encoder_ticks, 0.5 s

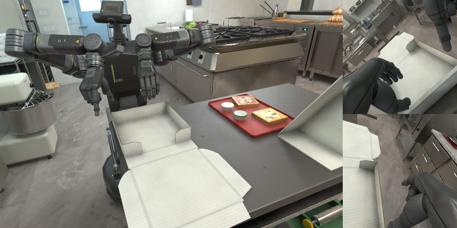R joints 140 36 -110 108 81 -83 105, 550 -144 970, 10 14 -99, 85 -53 1, 71, tips 15 -13 123, 15 104 124, 6 44 74, -10 40 66, -22 39 60. L joints 127 28 -92 117 67 -80 83, 503 20 961, 17 -3 -98, -97 17 -18, 45, tips 15 -17 124, 21 -77 125, 4 -77 125, -12 -77 121, -28 -79 109. Torso joints 145. Base. Camera 1291 -142 1279, -84 28 -46, 34 94 -6
3644,2452,799,3271,2972,1105,3244,71,15,-13,123,15,104,124,6,44,74,-10,40,66,-22,39,60,3493,2366,997,3375,2807,1135,2991,45,15,-17,124,21,-77,125,4,-77,125,-12,-77,121,-28,-79,109,145,0,0,2048

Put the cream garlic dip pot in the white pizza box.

3648,2455,801,3278,2974,1102,3248,71,15,-13,123,15,106,124,6,44,74,-10,40,66,-21,39,59,3497,2367,1000,3381,2809,1131,2995,45,15,-17,124,21,-77,125,4,-76,125,-12,-77,121,-27,-78,109,145,103,-30,2045
